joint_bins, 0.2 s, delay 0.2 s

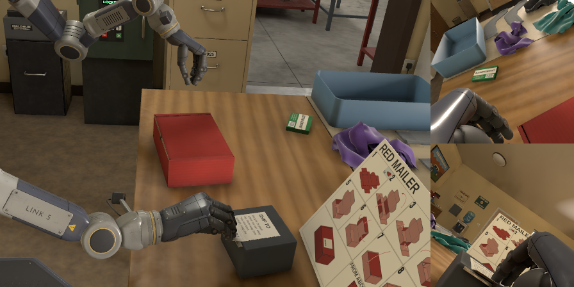R joints 77 55 -108 62 37 32 22, 612 -390 84, 78 15 -61, 60 12 79, 0, tips 15 43 123, 21 54 126, 4 55 126, -13 52 122, -28 52 110. L joints 25 45 -46 91 22 -84 39, 590 126 172, 3 -21 -98, -99 -12 0, 3, tips 15 -38 125, 21 -56 125, 4 -56 126, -12 -56 121, -28 -59 109. Torso joints 607. Base. Camera 447 -1111 675, 16 86 -49, 99 -13 9

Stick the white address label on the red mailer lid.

130 132 130 135 129 122 129 0 128 128 129 128 127 127 128 127 128 128 128 128 128 128 128 128 128 128 128 128 128 128 8 128 128 128 128 128 128 128 128 128 128 128 128 128 128 128 128 128 128 128
